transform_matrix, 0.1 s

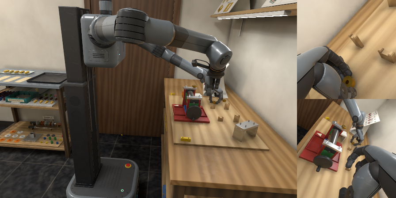R 569 -212 987, 1 1 -100, 26 97 1, 28, tips 18 16 108, 27 77 109, 6 44 75, -13 40 66. L 744 230 779, 0 -2 -100, -95 32 -1, 23, tips 16 -23 124, 25 -63 125, 6 -62 125, -13 -40 67. Base. Camera 334 -1068 1283, -4 93 -37, 100 6 4
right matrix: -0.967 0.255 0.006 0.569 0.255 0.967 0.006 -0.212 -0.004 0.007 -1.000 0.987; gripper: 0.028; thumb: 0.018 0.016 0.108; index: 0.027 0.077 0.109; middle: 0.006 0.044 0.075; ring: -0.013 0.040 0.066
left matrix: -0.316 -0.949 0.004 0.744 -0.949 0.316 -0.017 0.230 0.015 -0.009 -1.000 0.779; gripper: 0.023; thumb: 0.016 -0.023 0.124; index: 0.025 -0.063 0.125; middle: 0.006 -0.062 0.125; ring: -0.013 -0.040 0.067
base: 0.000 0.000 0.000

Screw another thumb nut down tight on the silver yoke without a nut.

right matrix: -0.967 0.255 0.005 0.569 0.255 0.967 0.005 -0.212 -0.004 0.007 -1.000 0.987; thumb: 0.017 0.017 0.108; index: 0.026 0.076 0.109; ring: -0.013 0.040 0.067
left matrix: -0.316 -0.949 0.005 0.744 -0.949 0.316 -0.017 0.230 0.015 -0.010 -1.000 0.776; gripper: 0.004; thumb: 0.020 -0.053 0.113; index: 0.024 -0.050 0.120; middle: 0.006 -0.051 0.119; ring: -0.013 -0.040 0.064
